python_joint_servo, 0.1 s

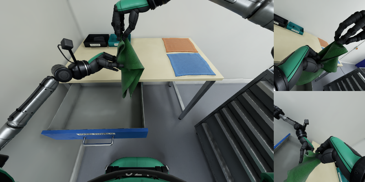R joints 106 30 -82 82 128 -56 -39, 523 60 1139, 3 33 -94, 8 94 33, 0, tips 15 38 125, 22 52 126, 3 51 126, -13 47 122, -28 49 109. L joints 22 45 -19 121 69 -37 62, 509 73 1029, 7 -95 -32, -100 -7 -1, 1, tips 15 -36 125, 22 -52 126, 4 -51 127, -12 -47 122, -28 -49 109. Torso joints 249. Base. Head 0 44. Camera 133 0 1296, 63 0 -78, 0 -100 0
right.servo_j([1.842, 0.522, -1.437, 1.428, 2.241, -0.969, -0.675])
right.gripper.move(0.000)
right.move_thumb(0.015, 0.038, 0.125)
right.move_index(0.022, 0.052, 0.126)
right.move_middle(0.003, 0.051, 0.126)
right.move_ring(-0.013, 0.047, 0.122)
right.move_little(-0.028, 0.049, 0.109)
left.servo_j([0.387, 0.793, -0.326, 2.104, 1.213, -0.653, 1.078])
left.gripper.move(0.001)
left.move_thumb(0.015, -0.036, 0.125)
left.move_index(0.022, -0.052, 0.126)
left.move_middle(0.004, -0.051, 0.127)
left.move_ring(-0.012, -0.047, 0.122)
left.move_little(-0.028, -0.049, 0.109)
torso.move(0.249)
base.move(0.000, 0.000, 0.000)
head.move(0.002, 0.768)

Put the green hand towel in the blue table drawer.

right.move_thumb(0.021, 0.080, 0.101)
right.move_index(0.018, 0.026, 0.113)
right.move_middle(0.005, 0.040, 0.119)
right.move_ring(-0.012, 0.047, 0.121)
left.gripper.move(0.000)
left.move_thumb(0.021, -0.081, 0.100)
left.move_index(0.018, -0.028, 0.114)
left.move_middle(0.005, -0.035, 0.118)
left.move_ring(-0.012, -0.048, 0.122)
head.move(0.000, 0.768)
